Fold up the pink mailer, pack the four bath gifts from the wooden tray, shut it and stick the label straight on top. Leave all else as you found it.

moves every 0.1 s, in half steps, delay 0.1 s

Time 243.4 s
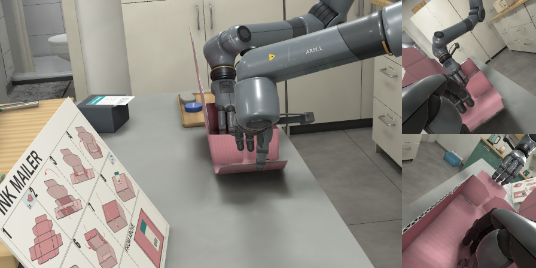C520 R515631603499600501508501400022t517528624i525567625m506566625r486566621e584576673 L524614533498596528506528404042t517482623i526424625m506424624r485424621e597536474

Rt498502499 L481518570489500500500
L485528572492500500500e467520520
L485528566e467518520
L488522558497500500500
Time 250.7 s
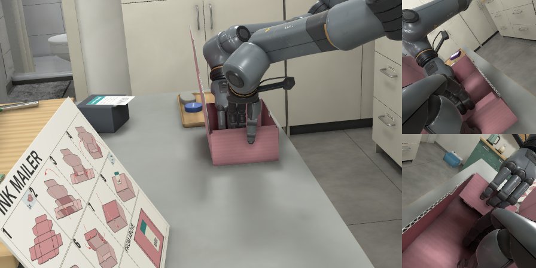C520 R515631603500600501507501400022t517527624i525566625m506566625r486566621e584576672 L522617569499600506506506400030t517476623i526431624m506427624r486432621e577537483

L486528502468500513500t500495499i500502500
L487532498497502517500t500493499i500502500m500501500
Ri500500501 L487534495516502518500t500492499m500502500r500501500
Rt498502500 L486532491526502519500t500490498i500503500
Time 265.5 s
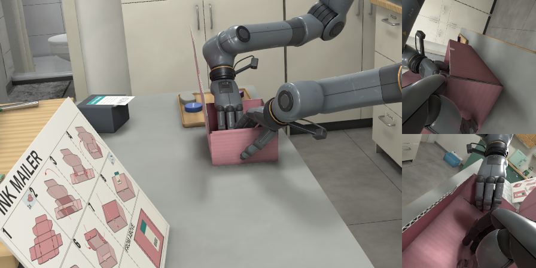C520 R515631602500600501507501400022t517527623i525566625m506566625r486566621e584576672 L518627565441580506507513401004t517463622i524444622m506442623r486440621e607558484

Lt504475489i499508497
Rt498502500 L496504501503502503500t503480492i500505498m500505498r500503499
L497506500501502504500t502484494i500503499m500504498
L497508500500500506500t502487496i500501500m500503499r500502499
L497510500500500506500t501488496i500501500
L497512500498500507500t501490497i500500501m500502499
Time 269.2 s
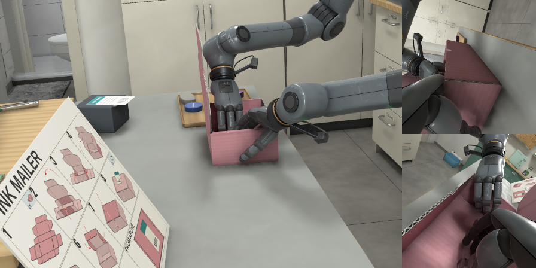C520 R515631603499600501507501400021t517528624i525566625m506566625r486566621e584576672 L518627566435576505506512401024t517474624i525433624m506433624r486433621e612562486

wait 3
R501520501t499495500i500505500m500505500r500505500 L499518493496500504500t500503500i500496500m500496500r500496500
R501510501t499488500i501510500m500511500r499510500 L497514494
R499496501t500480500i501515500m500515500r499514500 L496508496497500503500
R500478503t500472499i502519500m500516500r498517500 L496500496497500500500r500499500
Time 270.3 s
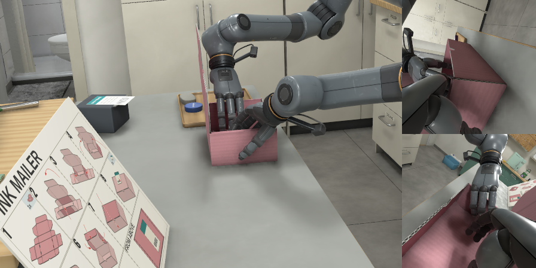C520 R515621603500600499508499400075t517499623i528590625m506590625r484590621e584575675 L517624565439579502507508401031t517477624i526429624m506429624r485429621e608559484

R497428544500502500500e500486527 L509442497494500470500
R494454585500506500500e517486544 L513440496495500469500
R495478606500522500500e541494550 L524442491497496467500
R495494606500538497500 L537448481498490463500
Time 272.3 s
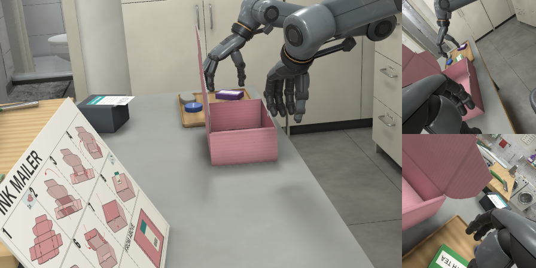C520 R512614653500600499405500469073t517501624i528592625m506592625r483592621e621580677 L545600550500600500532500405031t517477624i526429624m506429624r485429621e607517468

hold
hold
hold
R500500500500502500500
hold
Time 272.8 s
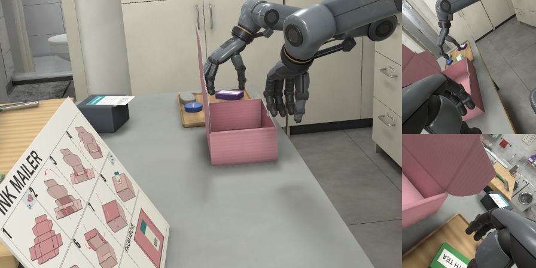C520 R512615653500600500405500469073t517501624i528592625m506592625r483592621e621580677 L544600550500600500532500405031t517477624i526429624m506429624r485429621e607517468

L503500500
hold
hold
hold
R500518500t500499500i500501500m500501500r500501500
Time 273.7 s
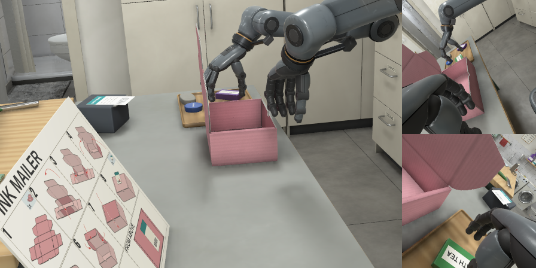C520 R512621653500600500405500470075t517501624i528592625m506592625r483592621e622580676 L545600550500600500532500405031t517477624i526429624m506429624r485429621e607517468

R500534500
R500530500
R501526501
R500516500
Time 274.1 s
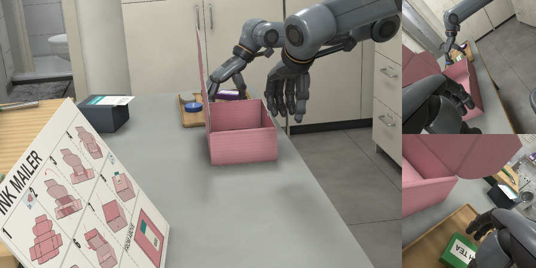C520 R512629653500600500405500470075t517500624i528592625m506592625r483592621e623581675 L545600550500600500532500405031t517477624i526429624m506429624r485429621e607517468

hold
Ri500499500
Rt501505500i500497500m500499500
Rt501511501i500494501m500497500r501494500
Rt501522500i499488500m500493499
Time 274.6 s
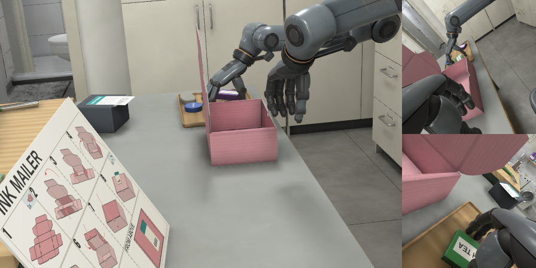C520 R512631653500600500405500469075t516500624i528591625m506592625r483592621e623581675 L545600550500600500532500405031t517477624i526429624m506429624r485429621e607517468

Rt502535497i499482499m500489499r501494500
Rt502534495i499483498m500489499r500495500
R499504501t503530493i499481497m500486499r501491500
Rt503530492i498477496m500486499r501489500
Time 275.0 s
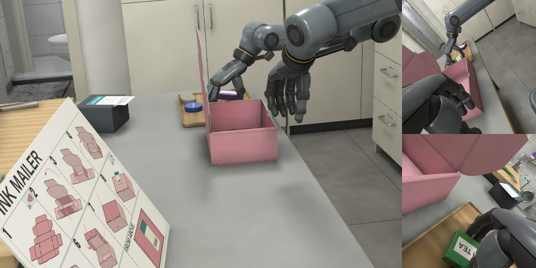C520 R513630653500600500405500469050t516516624i527582625m506584624r484586621e623581675 L545600550500600500532500405031t517477624i526429624m506429624r485429621e607517468

Rm500486498r500495500
Rt503531491m500488498r500496500
Rt503532491
hold
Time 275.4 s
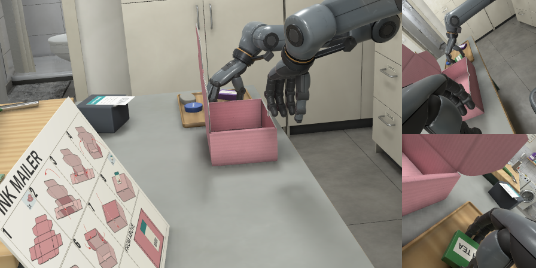C520 R512631653500600500405500469048t516515624i527579625m506581624r484582621e623581675 L545600550500600500532500405031t517477624i526429624m506429624r485429621e607517468

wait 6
R501500501
R501490501
R501478501
R500464500
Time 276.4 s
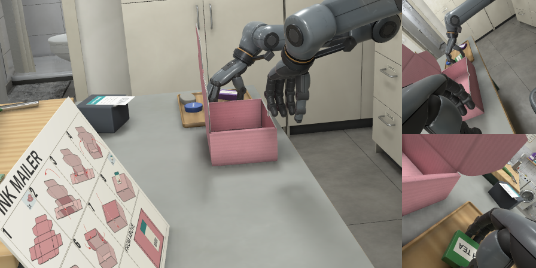C520 R513630653500600500405500469048t516515623i527579625m506581624r484582621e623581675 L545600550500600500532500405031t517477624i526429624m506429624r485429621e607517468

R500452500
R500434500
R500422497500496500500e488498508
R502424487500482500500
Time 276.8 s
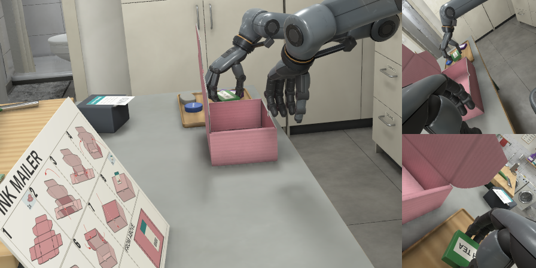C520 R513619653499600500405499470048t516515623i527579625m506581624r484582621e623580677 L545600550500600500532500405031t517477624i526429624m506429624r485429621e607517468

R504434477500466500500
R504456472500456500500
R505480468500452500500
R504494466500450500500
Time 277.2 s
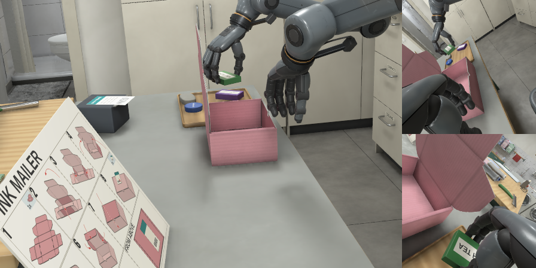C520 R513605649499600500414499449048t516515623i527579625m506581624r484582621e617578683 L545600550500600500532500405031t517477624i526429624m506429624r485429621e607517468

R504502466500448500500
R505504465500448500500
R506504462500450500500e460492510
R506504459500450500500
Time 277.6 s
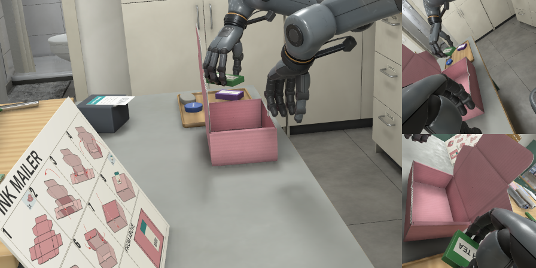C520 R514605641499600500440500420048t516515623i527579625m506581624r484582621e610574689 L545600550500600500532500405031t517477624i526429624m506429624r485429621e607517468

R507504455499450499500
R507502449499450499500
R509502442500452500500
R511502427500454500500
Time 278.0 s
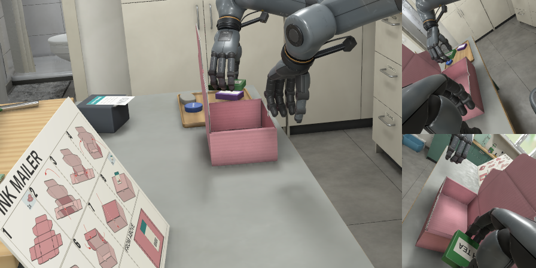C520 R516606631500600499474499403048t516515623i527579625m506581624r484582621e599573690 L545600550500600500532500405031t517477624i526429624m506429624r485429621e607517468

R513502414500458500500
R513500414500472500500
R513500423500488500500t504532492r500496499e477512461
R511500438
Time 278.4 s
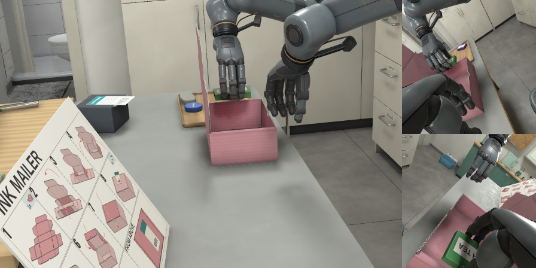C520 R518606614500600500504500400048t516515623i527579625m506581624r484582621e588572684 L545600550500600500532500405031t517477624i526429624m506429624r485429621e607517468

R509500454
R504500475
hold
hold
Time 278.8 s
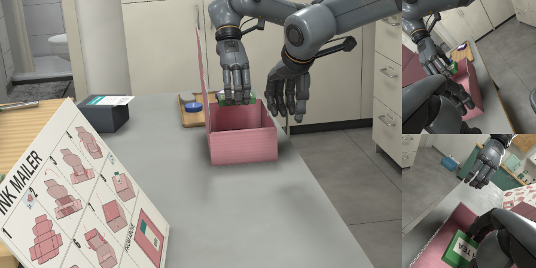C520 R520607603500600500506500400048t517515624i527579625m506580624r484581621e585574679 L545600550500600500532500405031t517477624i526429624m506429624r485429621e607517468

hold
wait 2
R501498501
hold
R501498501
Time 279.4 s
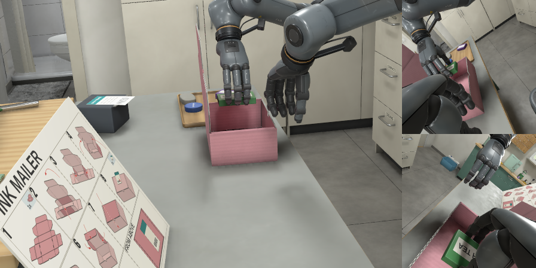C520 R520606604500600500505500400048t517515624i527579625m506580624r484581621e585574679 L545600550500600500532500405031t517477624i526429624m506429624r485429621e607517468

hold
hold
R499516501
R497536503
R497550503
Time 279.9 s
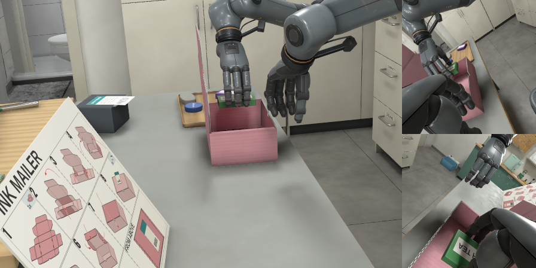C520 R520609604500600500505500400048t517515624i527579625m506580624r484581621e586574679 L545600550500600500532500405031t517477624i526429624m506429624r485429621e607517468

R497558503
R499562501
R500560500
R500550500
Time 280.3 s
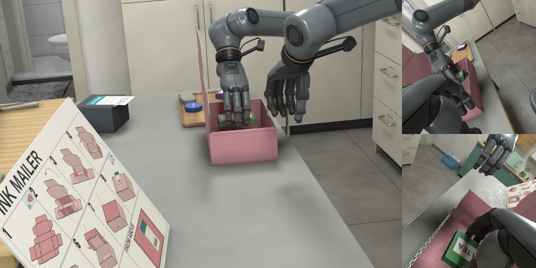C520 R519622604500600500506500400048t517515624i527579625m506580624r484581621e588575678 L545600550500600500532500405031t517477624i526429624m506429624r485429621e607517468

R500538500
R500528500
R500520500
R500510500
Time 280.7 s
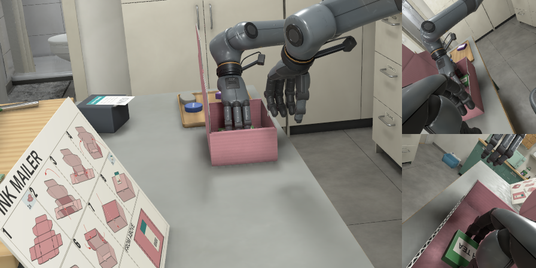C520 R519630604500600500506500400048t517515624i527579625m506580624r484581621e588576676 L545600550500600500532500405031t517477624i526429624m506429624r485429621e607517468

R500502500
R500500500
hold
Rt502525495i499485498m500491498r500498500
Rt500508499i500495499m500497499r500499500
Rt500499500i500501500m500501500r500501500
Rt500499500r500501500
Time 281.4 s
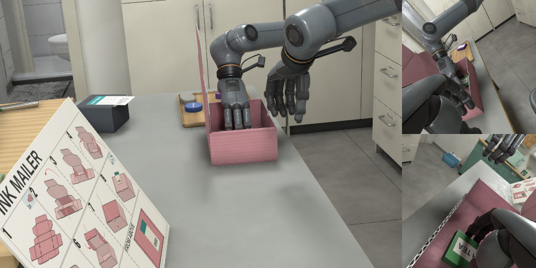C520 R519631604500600500506500400050t517514624i527580625m506581624r484582621e589576676 L545600550500600500532500405031t517477624i526429624m506429624r485429621e607517468

Rt500499500i500502500m500502500r500502500
Rt500499500i500502500m500502500r500503500
Rt500495500i501506500m500506500r499506500
Rt500492500i501507500m500507500r499506500
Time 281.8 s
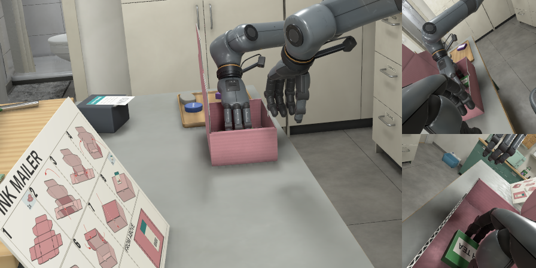C520 R519631604500600500506500400055t517512624i527583625m506583624r484584621e588576676 L545600550500600500532500405031t517477624i526429624m506429624r485429621e607517468

Rt500494500i500505500m500505500r500503500
Rt500498500i500501500m500501500r500499500
Ri500499500m500498500
Rr500499500
R500496500i500499500
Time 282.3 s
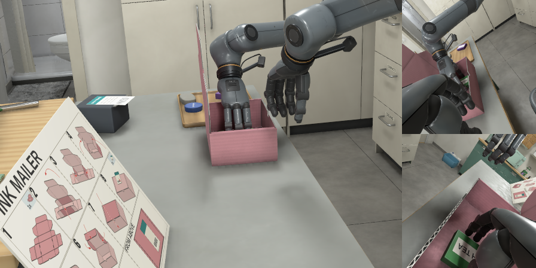C520 R519631604500600500506500400065t517506624i527588625m506588624r484587621e588576676 L545600550500600500532500405031t517477624i526429624m506429624r485429621e607517468

R500486500
R500474500
R500456500
R501438501
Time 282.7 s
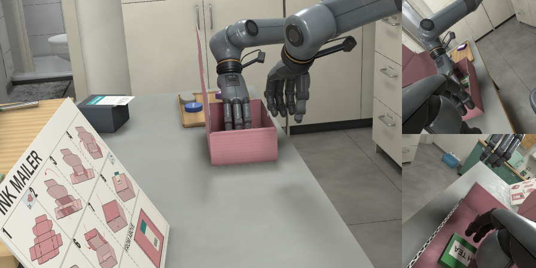C520 R519627604500600500505500400064t517506624i527587625m506587624r484587621e588576677 L545600550500600500532500405031t517477624i526429624m506429624r485429621e607517468

R501422501e493494507
R503414506
R502424534
R499446569
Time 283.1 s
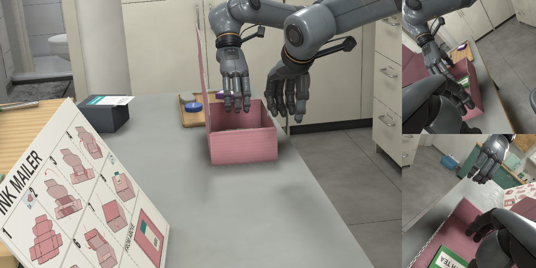C520 R520609605499600500505500400064t517506624i527587625m506587624r484587621e587575679 L545600550500600500532500405031t517477624i526429624m506429624r485429621e607517468

R499474599499504499500
R499496619499508499500
R500504629501514499500e551486548
R500502629501520499500e555486542
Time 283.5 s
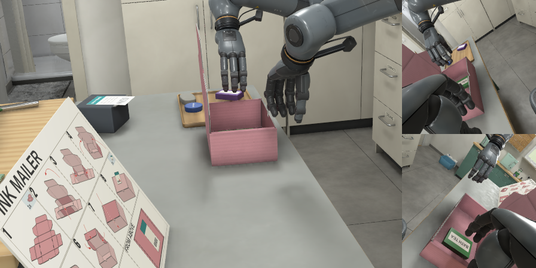C520 R519604628500600499501499400064t517506624i527587625m506587624r484587621e593571690 L545600551500600500532500405031t517477624i526429624m506429624r485429621e607517468

R498500627500526500500
R498500627500530500500
R498498627501532499500 L500500500
R498498627501534499500
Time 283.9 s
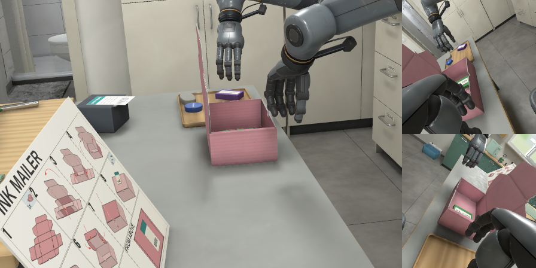C520 R519604657500600499480499402064t517506624i527587625m506587624r484587621e605567698 L545600550500600500532500405031t517477624i526429624m506429624r485429621e607517468

R499500622501532499500
R498506612501530499500
R498524583501524501500
R498544554501516501500
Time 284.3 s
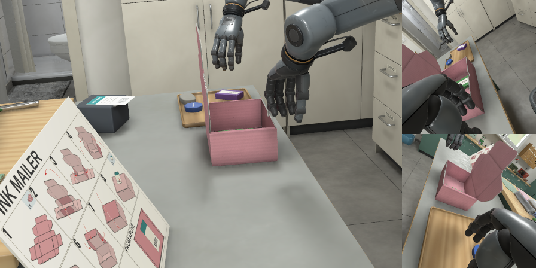C520 R519605683500600499457499410064t517506624i527587625m506587624r484587621e613564703 L545600550500600500532500405031t517477624i526429624m506429624r485429621e607517468

R499548525
R498542507
R500526500
hold
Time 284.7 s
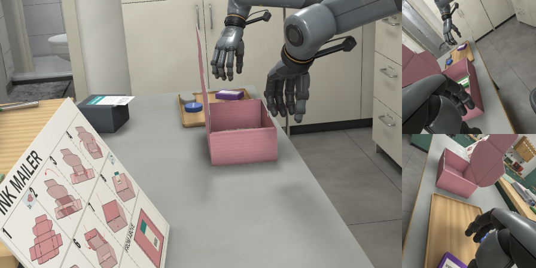C520 R519614687500600499453499412064t517506624i527587625m506587624r484587621e615565702 L545600550500600500532500405031t517477624i526429624m506429624r485429621e607517468

hold
hold
R498516507t500499500i500501500m500502500r500501500
R497532511500502500500
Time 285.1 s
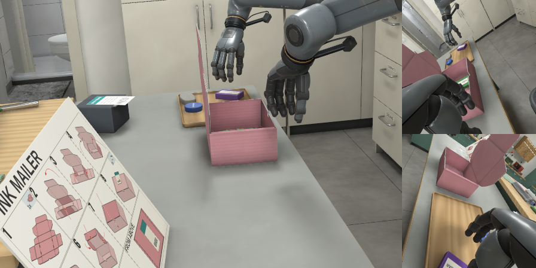C520 R519615688499600500453499411064t517506624i527587625m506587624r484587621e615565701 L545600550500600500532500405031t517477624i526429624m506429624r485429621e607517468

R497540514
R497542514500502500500r500501500
R497538508
R498532504
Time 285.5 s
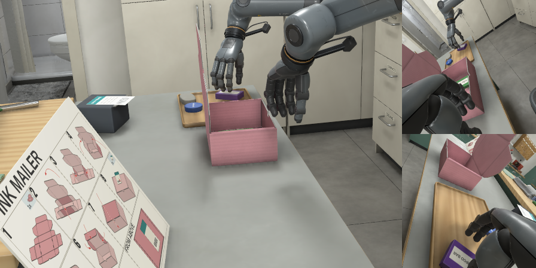C520 R518624691500600499452499412066t517505624i527588625m506589624r484588621e614566700 L545600550500600500532500405031t517477624i526429624m506429624r485429621e607517468

R501528501
R500526500
R500516500
hold
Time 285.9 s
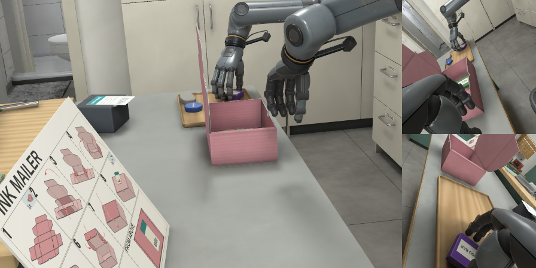C520 R518630691500600499452499412066t517505624i527588625m506589624r484589621e613568699 L545600550500600500532500405031t517477624i526429624m506429624r485429621e607517468

hold
Rt500502500i500498500m500497500r500497500
Rt500505500i500496500m500495500r500495500
Ri500496500m500495500
Rt500504500i500496500m500495500r500495500
Rt500504500i500496500m500495500r500495500
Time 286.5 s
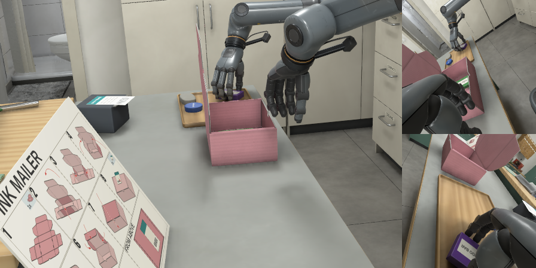C520 R518630691500600499452499412059t517509624i527585625m506585624r484584621e613568699 L545600550500600500532500405031t517477624i526429624m506429624r485429621e607517468

Rt500504500i500495500m500495500r500495500
Rt500504500i500495500m500495500r500495500
Rt500504500i500495500m500495500r500495500
Rt500504500i500495500m500495500r500495500
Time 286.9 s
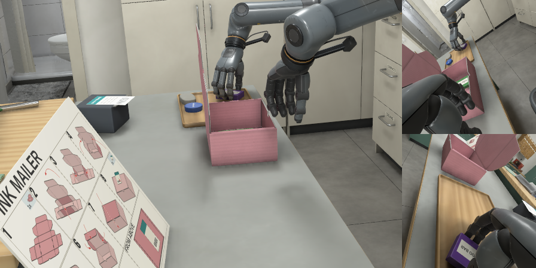C520 R518630691500600499452499412049t517513624i526579625m506579625r485579621e613568699 L545600550500600500532500405031t517477624i526429624m506429624r485429621e607517468

Rt500499500i500495500m500495500r500495500
Rt500500499i500499500m500499500r500499500
Rt501513498i500494499m500498499r500499500
Rt502528494i499488497m500495498r500497499
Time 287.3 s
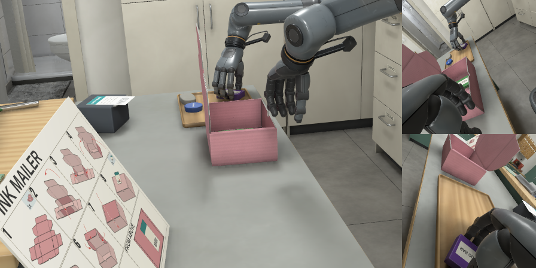C520 R518630691500600499452499412046t517512624i526575625m506575625r485574621e613568699 L545600550500600500532500405031t517477624i526429624m506429624r485429621e607517468

Rt503536491i499482496m500491498r500495499
Rm500491498
Rt502534491i498480495m500489497
hold
hold
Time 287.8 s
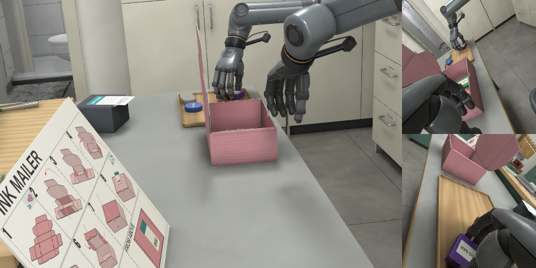C520 R518630691500600499452499412042t517516623i526575625m506575624r485575621e613568699 L545600550500600500532500405031t517477624i526429624m506429624r485429621e607517468

hold
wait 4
R500498500
R500496500
R500486500e501502499
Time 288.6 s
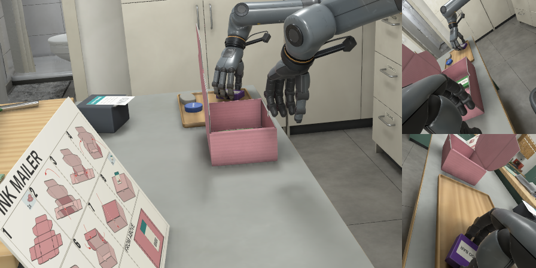C520 R518630691500600499452499412042t516516623i526574625m506575624r485575621e613568699 L545600550500600500532500405031t517477624i526429624m506429624r485429621e607517468

R500472500e503500500
R501460499
R503448500
R501430499
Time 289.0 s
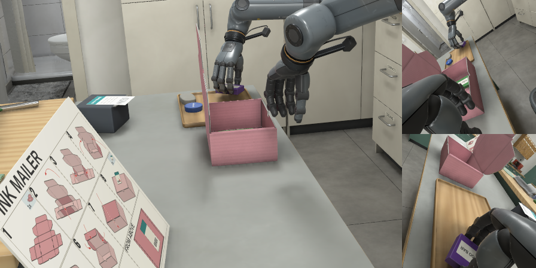C520 R518625691499600499452499412042t516516623i526574625m506575624r485575621e613567699 L545600550500600500532500405031t517477624i526429624m506429624r485429621e607517468

R500418492500498500500t504535490
R501422463499492499500
R503438427499486499500
R504468395500480500500
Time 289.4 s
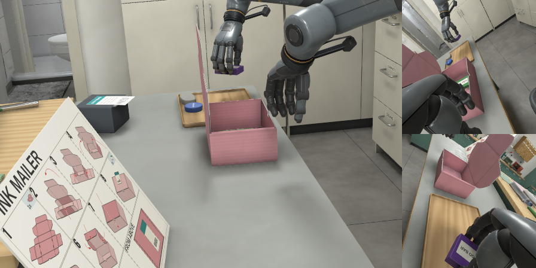C520 R519608687500600499454499411042t517516623i526574625m506575624r485575621e614564702 L545600551500600500532500405031t517477624i526429624m506429624r485429621e607517468

R503496377500476500500
R503506371500474500500
R503504371500474500500
R504504373499476499500e457522469
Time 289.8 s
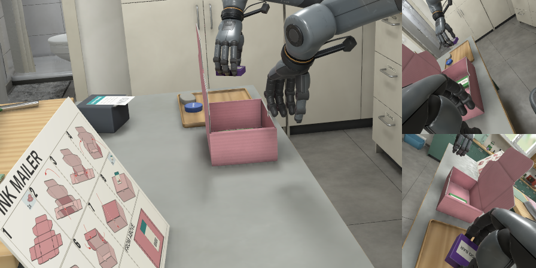C520 R519605662500600500470500405042t517516623i526574625m506575624r485575621e610567700 L545600550500600500532500405031t517477624i526429624m506429624r485429621e607517468

R504502373497476500500e453524462
R503500374499476501500e449520460
R503500374500478500500e446516457
R504500378500482500500e448514453
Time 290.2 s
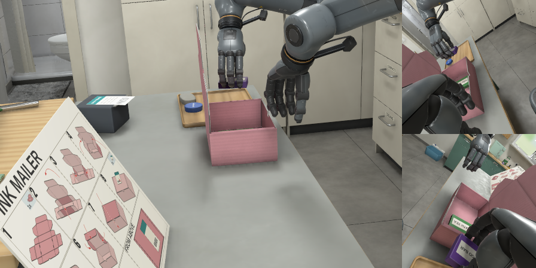C520 R519606634500600500489500401042t517516623i526574625m506575624r485575621e599571692 L545600550500600500532500405031t517477624i526429624m506429624r485429621e607517468

R503500383499484501500e452514449
R504500387499488501500e455514446
R505500391499492501500e459512445
R503500401499494501500e465508448
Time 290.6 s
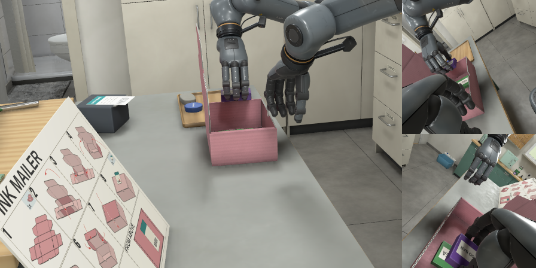C520 R520606607500600500501500400042t517516623i526574625m506575624r485575621e588574681 L545600550500600500532500405031t517477624i526429624m506429624r485429621e607517468

R502498414497496500500e469504449
R501498431497496500500
R502500449
R502500473
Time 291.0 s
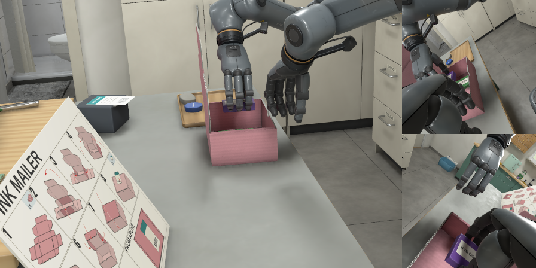C520 R520606588500600500505500400042t517516623i526574625m506575624r485575621e580575670 L545600550500600500532500405031t517477624i526429624m506429624r485429621e607517468

hold
hold
hold
R501516499
